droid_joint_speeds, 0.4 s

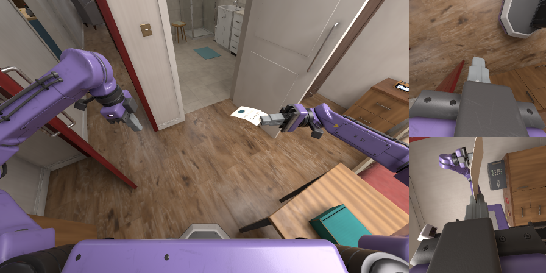R joints 95 76 76 100 27 -85 16, 466 -209 374, -9 100 0, 0 0 -100, 0. L joints 99 64 103 113 -30 -125 6, 449 240 357, 3 -14 -99, -100 0 -3, 0. Torso joints 788. Base. Head 0 52. Camera 126 0 717, 62 0 -79, 0 -100 0

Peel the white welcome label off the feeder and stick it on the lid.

[0.00, 0.00, 0.00, 0.00, 0.00, 0.00, 0.00, 1.00, 0.00, 0.00, 0.00, 0.00, 0.00, 0.00, 0.00, 1.00, 0.000, 0.001, 0.000, -0.653, 0.00, 0.00]
